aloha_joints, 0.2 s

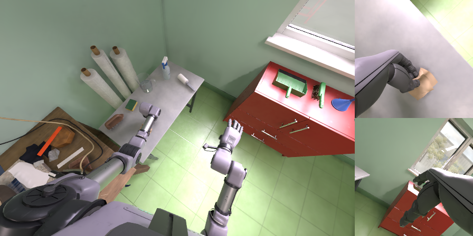R joints -17 -4 129 161 43 -163, 466 -183 245, 53 -12 -84, 81 -22 55, 96, tips 15 -12 123, 26 105 124, 5 106 125, -16 106 122, -40 102 103. L joints 19 3 56 0 -82 -22, 401 325 -18, -66 25 -71, -66 25 71, 9, tips 15 -35 124, 21 -59 126, 5 -58 124, -12 -56 122, -30 -58 110. Torso joints 578. Base. Camera 213 18 883, 34 11 -93, 32 -95 0
[0.323, 0.058, 0.978, 0.005, -1.433, -0.388, 0.09, 0.015, -0.035, 0.124, 0.021, -0.059, 0.126, 0.005, -0.058, 0.124, -0.012, -0.056, 0.122, -0.030, -0.058, 0.110, -0.300, -0.063, 2.250, 2.802, 0.750, -2.847, 1.00, 0.015, -0.012, 0.123, 0.026, 0.105, 0.124, 0.005, 0.106, 0.125, -0.016, 0.106, 0.122, -0.040, 0.102, 0.103, 0.578, 0.000, 0.000, 0.000]

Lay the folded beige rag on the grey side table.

[0.340, 0.054, 0.964, 0.002, -1.436, -0.386, 0.49, 0.015, -0.014, 0.125, 0.023, -0.079, 0.125, 0.005, -0.076, 0.125, -0.013, -0.074, 0.122, -0.035, -0.077, 0.109, -0.299, -0.060, 2.250, 2.802, 0.752, -2.846, 1.00, 0.015, -0.012, 0.123, 0.026, 0.105, 0.124, 0.005, 0.106, 0.125, -0.016, 0.106, 0.122, -0.040, 0.102, 0.103, 0.577, 0.000, 0.000, 0.000]
